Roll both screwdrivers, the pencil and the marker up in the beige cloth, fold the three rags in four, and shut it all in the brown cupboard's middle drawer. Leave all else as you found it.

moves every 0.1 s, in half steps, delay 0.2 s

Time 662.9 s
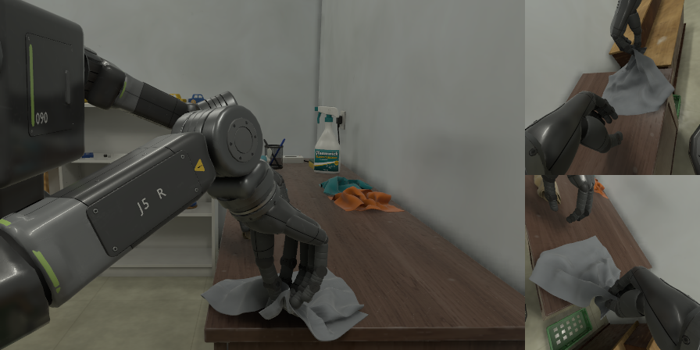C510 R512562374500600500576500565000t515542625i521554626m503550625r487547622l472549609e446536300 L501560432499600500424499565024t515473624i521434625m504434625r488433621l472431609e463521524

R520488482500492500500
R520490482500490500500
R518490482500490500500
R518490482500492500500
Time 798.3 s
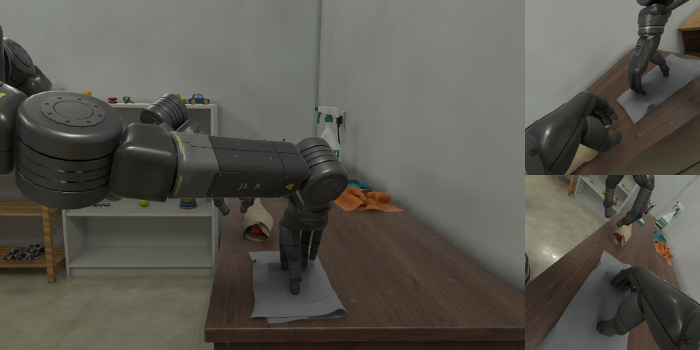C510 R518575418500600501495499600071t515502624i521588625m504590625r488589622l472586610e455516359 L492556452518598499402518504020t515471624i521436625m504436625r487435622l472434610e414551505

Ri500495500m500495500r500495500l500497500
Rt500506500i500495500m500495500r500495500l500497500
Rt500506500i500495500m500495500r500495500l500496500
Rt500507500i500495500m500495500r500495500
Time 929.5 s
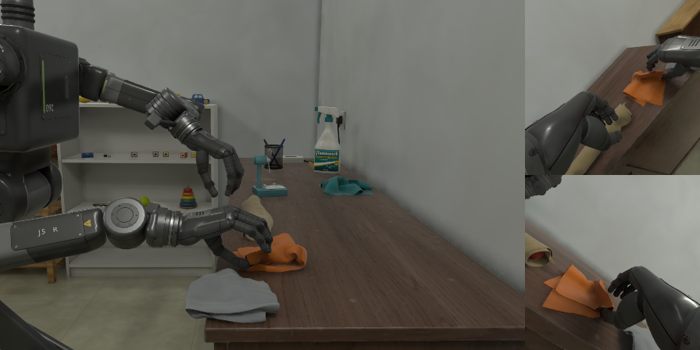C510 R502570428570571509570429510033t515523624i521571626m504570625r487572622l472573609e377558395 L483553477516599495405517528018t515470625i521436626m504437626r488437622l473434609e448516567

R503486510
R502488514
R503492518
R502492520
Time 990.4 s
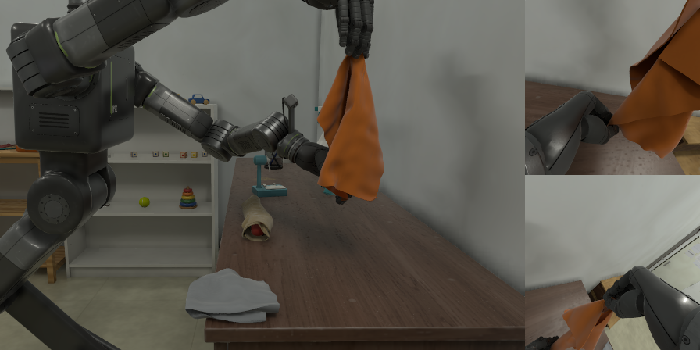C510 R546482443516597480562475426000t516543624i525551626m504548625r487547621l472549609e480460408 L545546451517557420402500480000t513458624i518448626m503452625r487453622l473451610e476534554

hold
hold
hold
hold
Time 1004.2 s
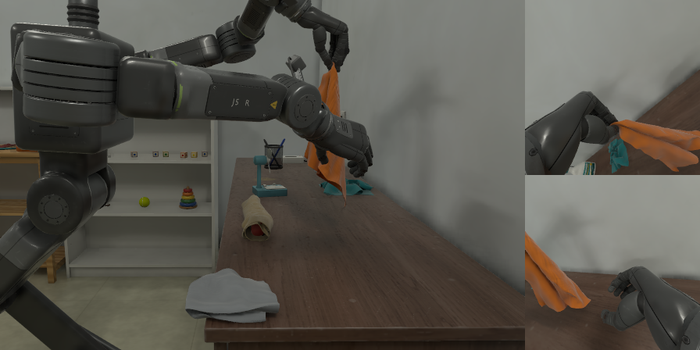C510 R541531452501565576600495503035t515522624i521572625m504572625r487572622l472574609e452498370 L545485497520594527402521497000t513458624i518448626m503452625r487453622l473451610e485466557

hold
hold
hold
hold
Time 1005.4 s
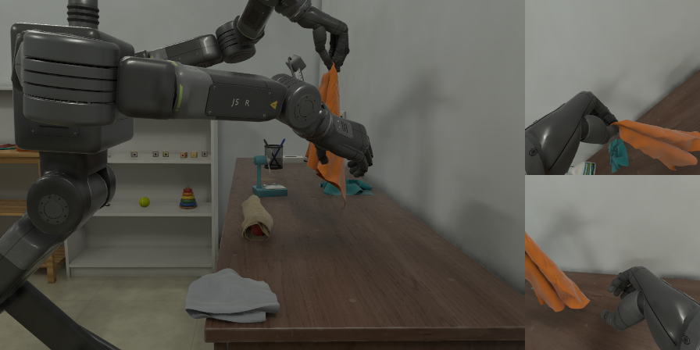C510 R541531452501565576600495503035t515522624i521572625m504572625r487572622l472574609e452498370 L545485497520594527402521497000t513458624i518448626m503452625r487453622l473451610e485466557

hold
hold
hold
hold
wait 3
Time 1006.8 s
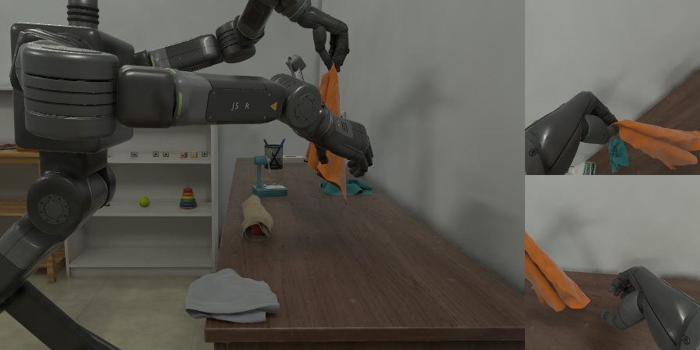C510 R541531452501565576600495503035t515522624i521572625m504572625r487572622l472574609e451504371 L545485497520594527402521497000t513458624i518448626m503452625r487453622l473451610e485466557

Re498540509
Re496538509
R495498504500502500500 L499498504
R494496508500504500500 L500496506498496499500
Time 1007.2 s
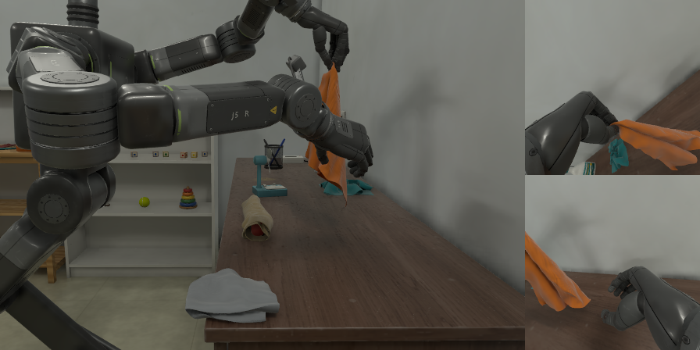C510 R541531452501565576600495503035t515522624i521572625m504572625r487572622l472574609e451511372 L545485498520594527402521497000t513458624i518448626m503452625r487453622l473451610e485466557

R491496511500510500500 L503498512498490499500
R488494518502516499500 L506498513496484499500
R485494521502520499500 L509498516496480499500
R484494523502522499500 L509498518493478498500
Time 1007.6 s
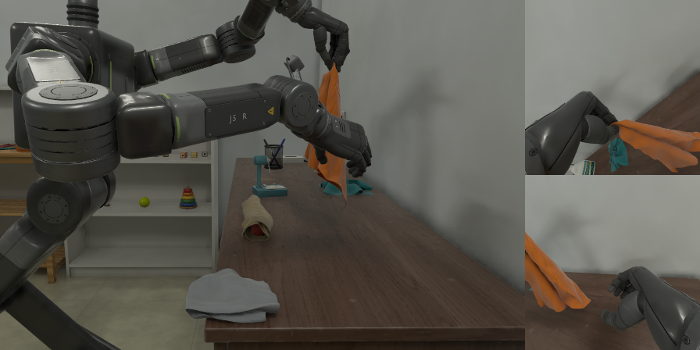C510 R540531454506564576600495497035t515522624i521572625m504572625r487572622l472574609e450512372 L546485499519595526403522492000t513458624i518448626m503452625r487453622l473451610e486466556

R484492523502524499500 L509498518493478498500e497490490
R482492526502524499500 L509498518493478498500e493480491
R482492526502524499500 L511496518495478497500
R484492525502524499500 L512496519495476497500
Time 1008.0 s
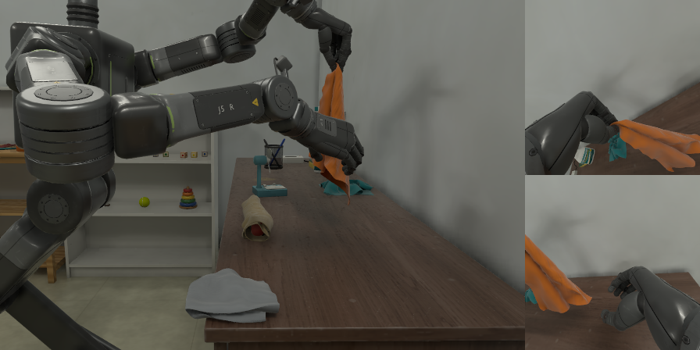C510 R538530457516564576599495484035t515522624i521572625m504572625r487572622l472574609e449514372 L548486501516595525405522478000t513458624i518448626m503452625r487453622l473451610e485464555

R486492523502526499500 L510496520495476497500
R484494525502524499500 L510498520493478498500
R484492525502524499500 L509498518493478498500
R482492526502524499500 L509498518493478498500
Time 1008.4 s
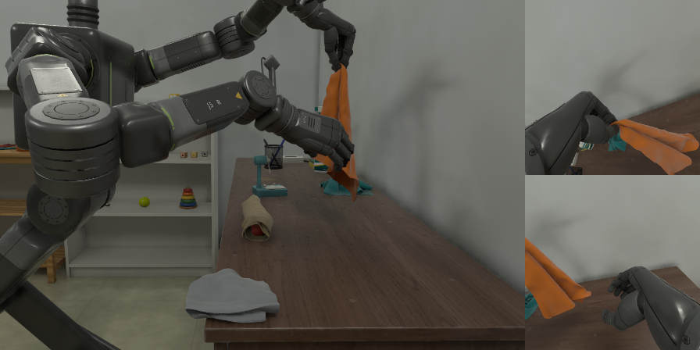C510 R536529462530562572594495466035t515522624i521572625m504572625r487572622l472574609e451519375 L551485505514596524410522461000t513458624i518448626m503452625r487453622l473451610e485463552

R484492525502524499500 L509496518495476497500
R484494525502524499500 L510496520495476497500
R485494527502524499500 L509498518495478497500
R486494531502524499500 L510498520493478498500
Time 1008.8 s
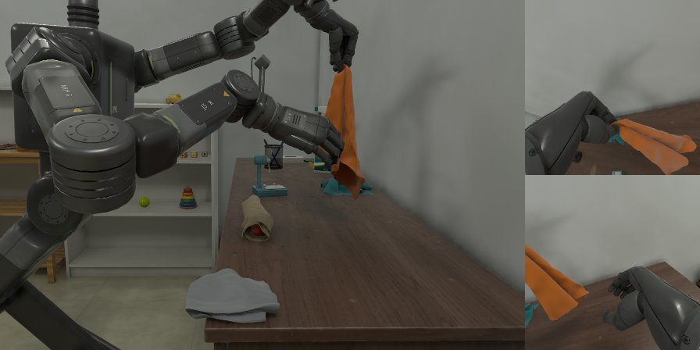C510 R534528466540561568588495453035t515522624i521572625m504572625r487572622l472574609e455525381 L553485508512597522417522449000t513458624i518447626m503452625r487453622l473451610e485464549

R490494536502524499500 L508498521495478495500e497492488
R493494540502522499500 L507498523496476495500e492480488
R496496545502522501500 L504496522496476495500e492478486
R497496547502522501500 L504498522496476495500e493482483
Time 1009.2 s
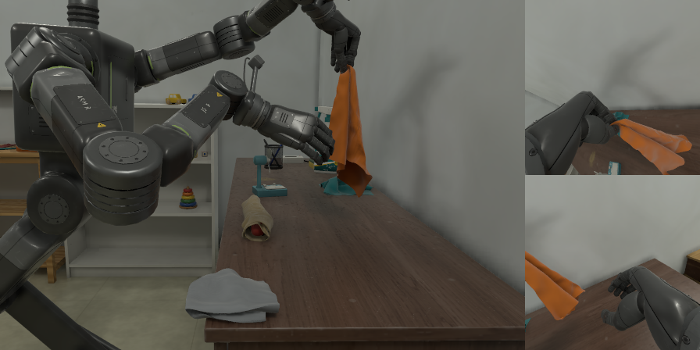C510 R532527471551560562579496439035t515522624i521572625m504572625r487572622l472574609e462530391 L555485511511597520426521436000t514458624i518447626m503452625r487453622l473451610e484462547

R500496550502522499500 L504498522496476495500
R499494548502522499500e543510577 L505498524496478495500
R499494548500522500500e541506578 L505498524496478495500
R498494551500522500500e537504579 L504498522498476494500
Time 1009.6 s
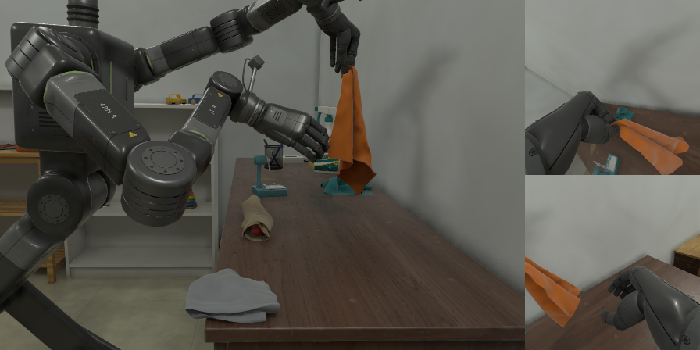C510 R532527480559559555570497428035t515522624i521572625m504572625r487572622l472574609e470534406 L556485515511598520438522425000t514458624i518447626m503452625r487453622l473451610e483460545

R498496551502522499500e531504580 L504498522498476494500
R500494550502522499500 L504498522496476495500
R499496548502522499500 L505498524496476495500
R500494550502522499500 L502498522498476494500
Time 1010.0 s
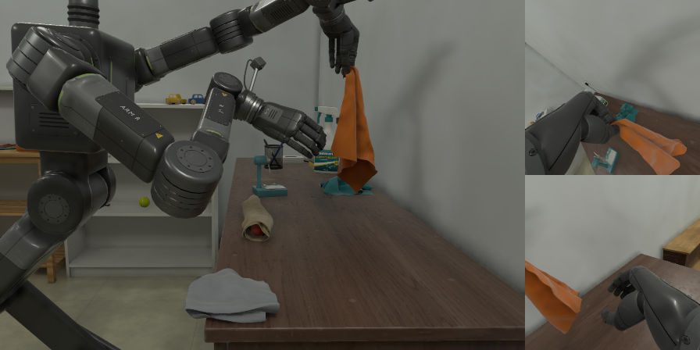C510 R533526490568559545556498417035t515522624i521572625m504572625r487572622l472574609e476535421 L558485520511598519453522415000t514458624i517447626m503453624r487453622l473451610e483461541

R500494550502522499500e490532605 L502496522498476494500
R500494550502522499500e463558625 L504496522498478494500
R497498549502522499500e450560629 L504498522496478495500
R499498546502522499500e456536617 L504498522496478495500
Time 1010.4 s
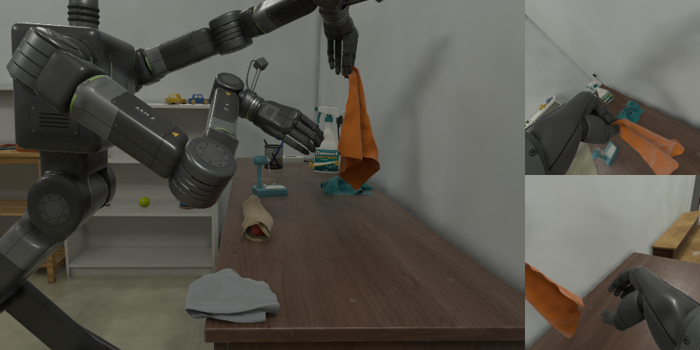C510 R534525498573558536545499411035t515522624i521572625m504572625r487572622l472574609e475540440 L559485523511597519466522409000t514458624i517447626m503453624r487453622l473451610e483462537

R499496542502520499500e467516597 L503498518496478495500
R500496535502518499500e476504576 L502498516499482496500
R499496525499514498500e484498552 L499498511499488496500
R498496515499508498500e490496532 L496498507501492498500
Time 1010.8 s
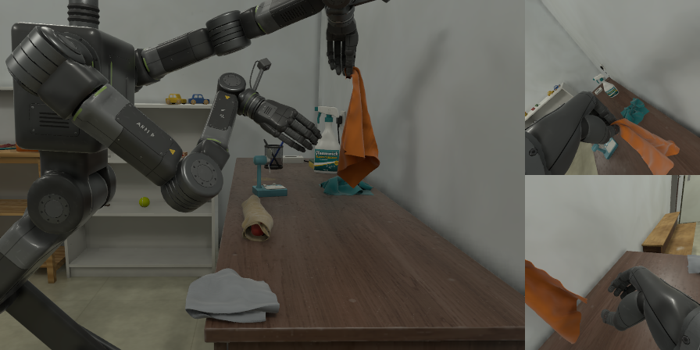C510 R534525507577558525531500405035t515522624i521572625m504572625r487572622l472574609e468545460 L560485528511598519482521404000t514458624i517447626m503453624r487453622l473451610e481464528

R498498509
hold
hold
hold
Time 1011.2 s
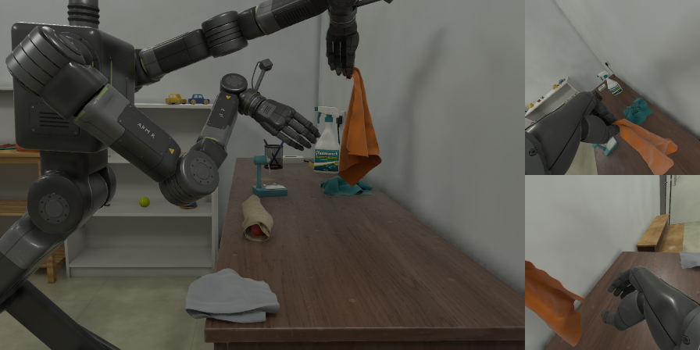C510 R534525509579558522528500404035t515522624i521572625m504572625r487572622l472574609e467544464 L560485529512597520485521403000t514458624i517447626m503453624r487453622l473451610e480465524

hold
hold
hold
R498498499
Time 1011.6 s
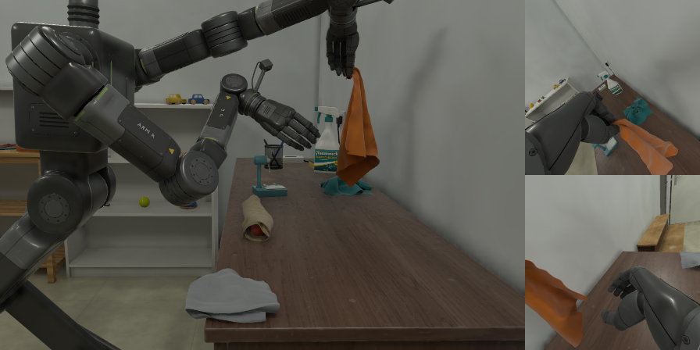C510 R534525509579558523528500404035t515522624i521572625m504572625r487572622l472574609e467544464 L560485529512597520485521403000t514458624i517447626m503453624r487453622l473451610e480465524

R497498497
hold
hold
hold
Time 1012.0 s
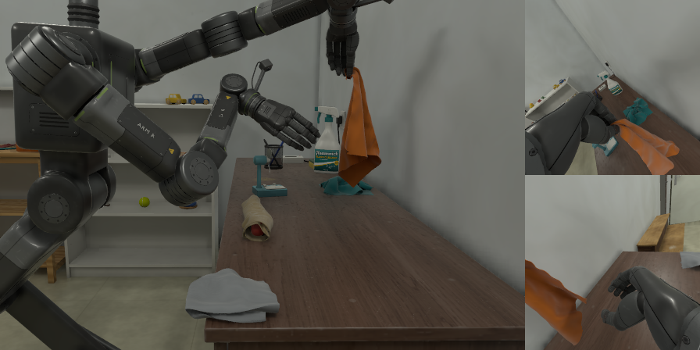C510 R534525509579558523528500404035t515522624i521572625m504572625r487572622l472574609e467544464 L560485529512597520485521403000t514458624i517447626m503453624r487453622l473451610e480465524

hold
hold
hold
hold
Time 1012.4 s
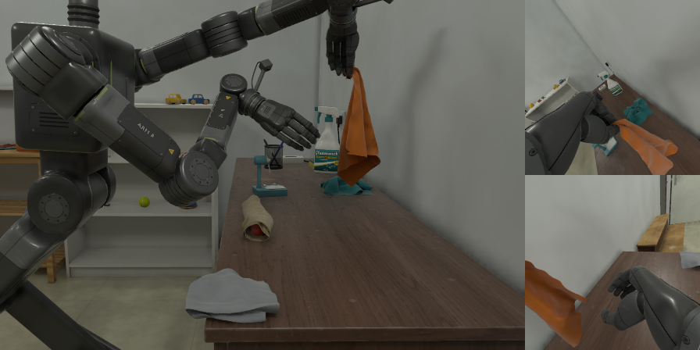C510 R534525509579558523528500404035t515522624i521572625m504572625r487572622l472574609e467544464 L560485529512597520485521403000t514458624i517447626m503453624r487453622l473451610e480465524

hold
hold
hold
hold
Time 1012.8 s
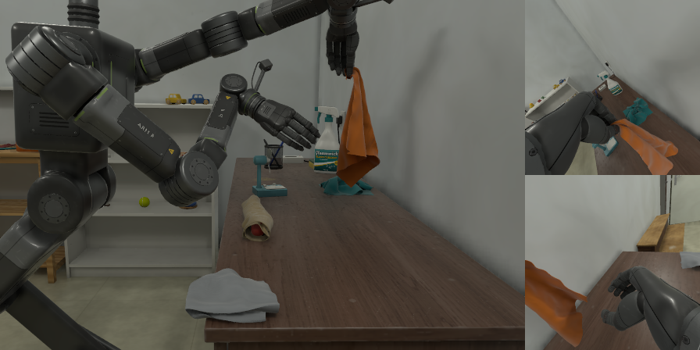C510 R534525509579558523528500404035t515522624i521572625m504572625r487572622l472574609e467544464 L560485529512597520485521403000t514458624i517447626m503453624r487453622l473451610e480465524

hold
hold
hold
hold
hold
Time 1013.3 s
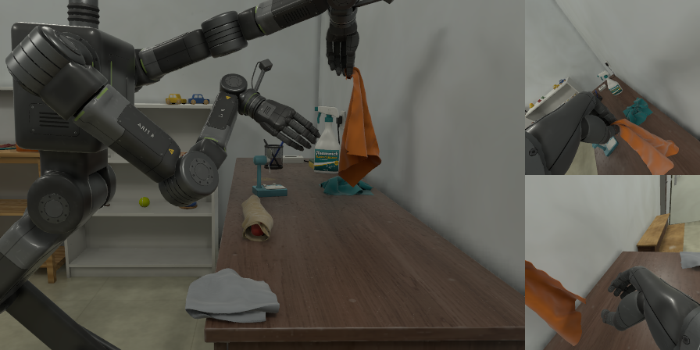C510 R534525509579558523528500404035t515522624i521572625m504572625r487572622l472574609e467544464 L560485529512597520485521403000t514458624i517447626m503453624r487453622l473451610e480465524

hold
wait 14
R502498499
R506498500500502500500e508494500
R513498502e514488498
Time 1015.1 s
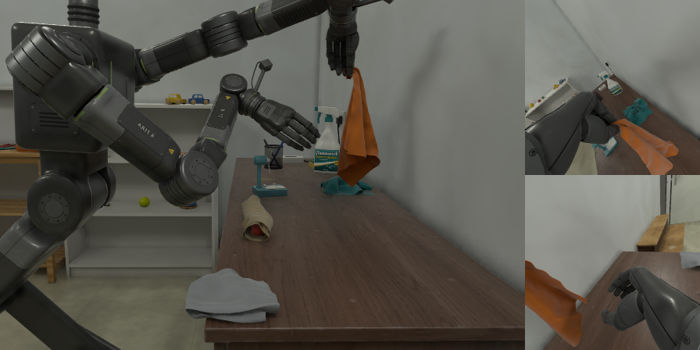C510 R534525509579558523528500404035t515522624i521572625m504572625r487572622l472574609e467544464 L560485529512597520485521403000t514458624i517447626m503453624r487453622l473451610e480465524

R518500505500504500500e518482499
R525500507e522476496 L496496501
R527500507502504499500e526472495
R531500506502504499500e527468494
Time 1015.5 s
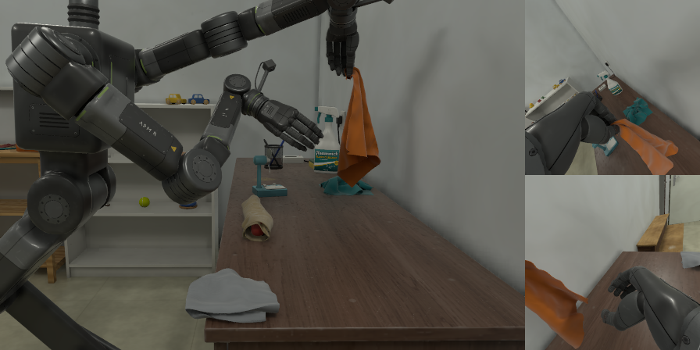C510 R537525509579558521526500403035t515522624i521572625m504572625r487572622l472574609e470541464 L560485529512597520485521403000t514458624i517447626m503453624r487453622l473451610e480465524

R531500506500504500500e526468495
R531500506500504500500e526466497
R529500506500504500500e526466497
R529500508500504500500e524466497
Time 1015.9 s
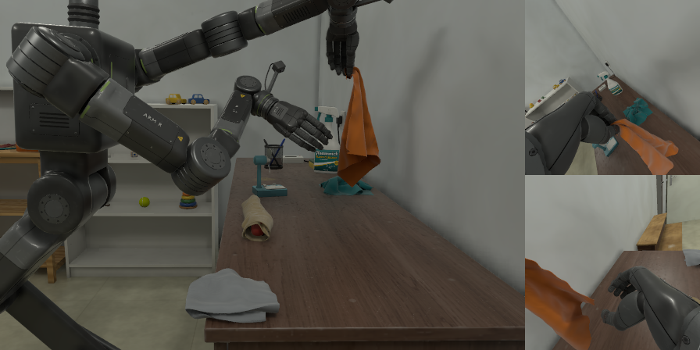C510 R543526511580557519523500403035t515522624i521572625m504572625r487572622l472574609e475535463 L560485529512597520485521403000t514458624i517447626m503453624r487453622l473451610e480465524

R529500508e523464500
R529502508502502499500e519466501
R528506504502502499500e516468499
R526512505500502500500e516470498
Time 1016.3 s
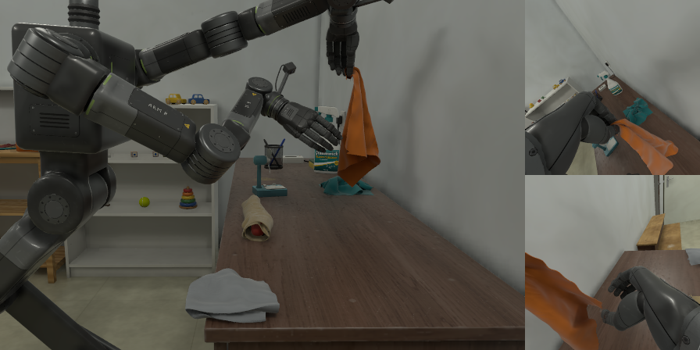C510 R550526512580557517521500402035t515522624i521572625m504572625r487572622l472574609e479528462 L560485529512597520485521403000t514458624i517447626m503453624r487453622l473451610e480465524

R526514505e516472498
R524516505e514474498
R524516505e511476501
R522514504e507478502
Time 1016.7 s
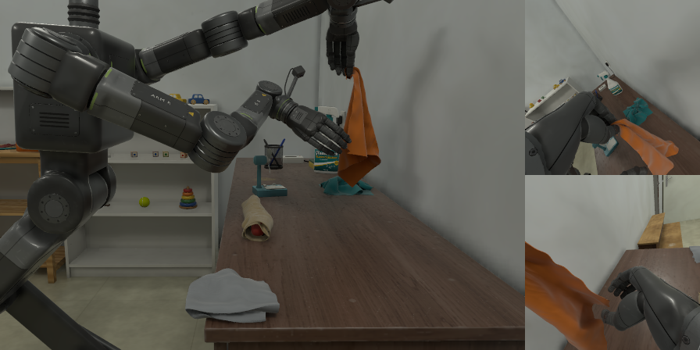C510 R555529513580557516520500402035t515522624i521572625m504572625r487572622l472574609e482523462 L560485529512597520485521403000t514458624i517447626m503453624r487453622l473451610e480465524

R518512503e505484503
R511508503e505486503
R507506502e504488501
hold
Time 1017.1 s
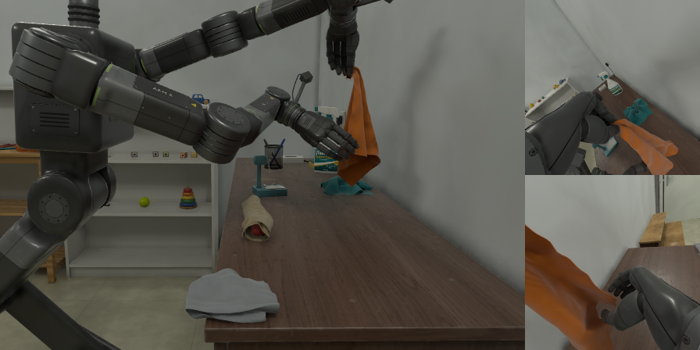C510 R560532514580557516520500402035t515522624i521572625m504572625r487572622l472574609e484520463 L560485529512597520485521403000t514458624i517447626m503453624r487453622l473451610e480465524

hold
hold
R498496499t500502500i500498500m500497500r500497500l500497500
R499496496t500504500i500496500m500495500r500494500l500495500e505490495
R499494496t500504500i500496500m500495500l500495500e508486491
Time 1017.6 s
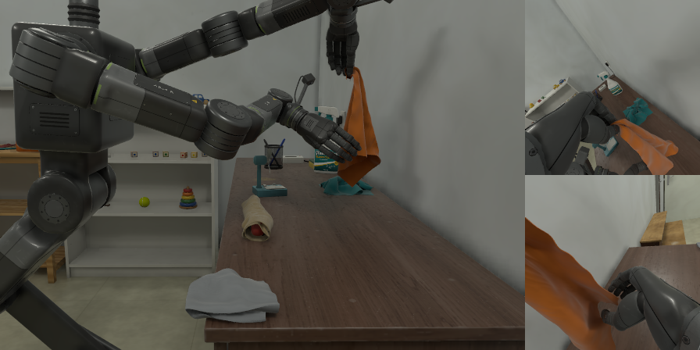C510 R561533514580557516520500402033t515523624i521571625m504570625r487571622l472572609e484518463 L560485529512597520485521403000t514458624i517447626m503453624r487453622l473451610e480465524

R499494496t500504500i500496500m500495500r500494500l500495500e508486491
R497494497t500504500i500496500m500495500r500494500l500495500
Ri500496500m500495500r500494500l500495500
Rt500504500i500496500m500495500r500494500l500494500
